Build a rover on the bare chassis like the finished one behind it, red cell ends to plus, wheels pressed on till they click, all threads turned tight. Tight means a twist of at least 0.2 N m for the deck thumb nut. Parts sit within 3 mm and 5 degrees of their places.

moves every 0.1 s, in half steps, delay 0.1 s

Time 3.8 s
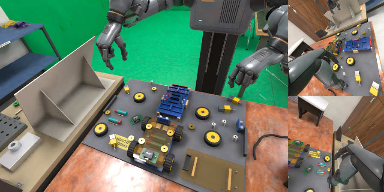C544 R461584380506600495424502435035t517510624i526578625m506544575r487540567e469575480 L575605359500600500598500519035t517490624i526422625m506456575r487460567e653617398

R473592419489550493500t500497500i500498500m500501500r500501500 L487544513501600502500t500503500i500501500r500499500e523450446
R475594420489548496500t500501500m500501500r500500501 L489544512501600502500t500499500i500499500e514440435
R475596420488548497500m500500501r500500501 L489544512501600502500r500500501e499432429
R476596419486544498500 L487546513503600500500m500500501e484428428
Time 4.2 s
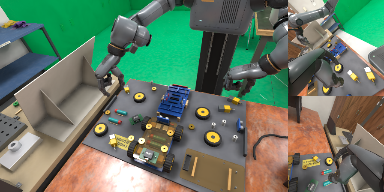C544 R455604362508599486406503465029t517513624i526574625m506544575r487540567e476582465 L572615362499600501585501447029t517487624i526425625m506456574r487460566e658607388

R477596424489538499500 L487550513503598500500e469424430
R479590432492530499500 L489552512501590502500e460430440
R483582444493522501500 L490550510501576502500e455446454
R491560463494512502500 L492542509500548500500e464472475
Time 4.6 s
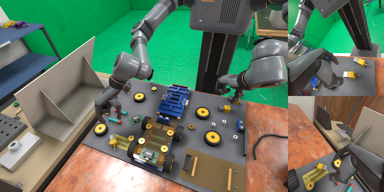C544 R450624346505597478400503493028t517516624i526576625m506544575r487540567e488584448 L569626365500600503528503404027t517484624i526424625m506456575r487460567e652591373

R495540481 L495532507500524500500
R497518493 L498518504
hold
hold
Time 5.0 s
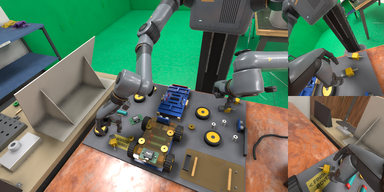C544 R448634340503597475400502498028t517516624i526576625m506544575r487540567e495584441 L568633366501600504505504400027t517484624i526424625m506456575r487460567e647589370

hold
L506510501t500498500i500502500
L511524501500498500500t500495500i500504500
L514538502i500504500
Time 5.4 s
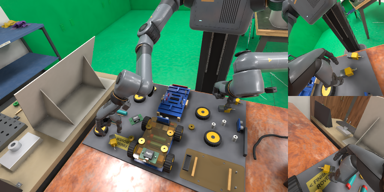C544 R448634340502597475400502498028t517516624i526576625m506544575r487540567e495584441 L569635367501600504505504400026t517483624i526425625m506456575r487460567e647589371

L514546502500498500500t500495500i500504500
L510540502500498500500t500496500i500504500
L503526500t500496500i500504500
Lt500496500i500504500
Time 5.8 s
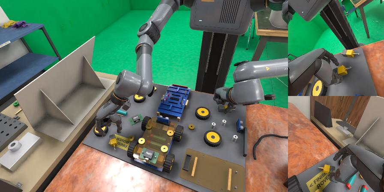C544 R448634340502597475400502498028t517516624i526576625m506544575r487540567e495584441 L571643367501600504507504400018t517478624i526430625m506456575r487460567e649592373

Lt500495500i500504500
L500500500t500495500i500504500
Lt500495500i500504500
Lt500495500i500504500
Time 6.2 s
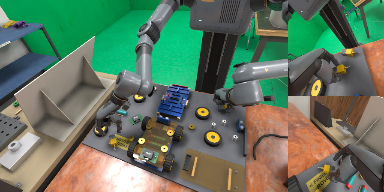C544 R448634340502597475400502498028t517516624i526576625m506544575r487540567e495584441 L571644367501600504507504400011t517473624i525435625m506456575r487460567e649592373

Lt500496499i500503499m500500499r500500499
L500498503t500491497i499508497m500500497r500500497
L500484503t502485495i499514495
L494466505499502498500i499514495m500500497r500500497
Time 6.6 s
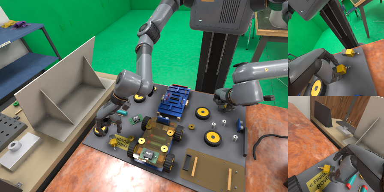C544 R448634340502597475400502498028t517516624i526576625m506544575r487540567e495584441 L571644367501600504507504400008t516471623i525436624m506456574r487460565e649592373

L471444521497506500500t503485496i499515495m500500497r500500497
L446430541493510501500t503486496m500500497r500500497
L420430559490516500500m500500497r500500497e433468471
L402438576487520500500m500500497r500500497e408462471
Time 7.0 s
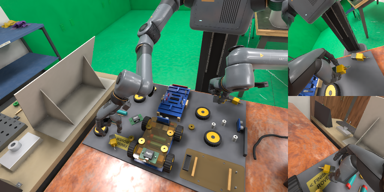C544 R448634340502597475400502498028t517516624i526576625m506544575r487540567e495584441 L563631373501600500501500400007t516470623i525436624m506456570r487460562e645590371

L393456584487520500500e389478486
L391476585487520503500m500500497r500499497e384492503
L405506574490516503500
L425532557493512503500m500500497
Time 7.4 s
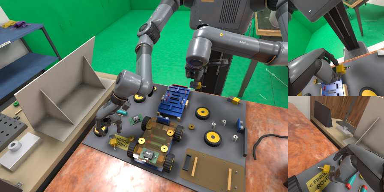C544 R448634340502597475400502498028t517516624i526576625m506544575r487540567e495584441 L540623390500599490486490402007t516470623i525436624m506456567r487459558e622585367

L457542532r500499499
L483536511
L498522501t504486496m500499499r500499499
hold
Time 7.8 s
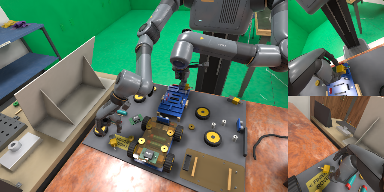C544 R448634340502597475400502498028t517516624i526576625m506544575r487540567e495584441 L531631396499599488482488402007t516470623i525436624m506456564r487458557e611587371

hold
hold
R500512497t500504500i500497500 L500502497503496503500
R498524494502502499500t500506500i500495500 L502506496502492506500
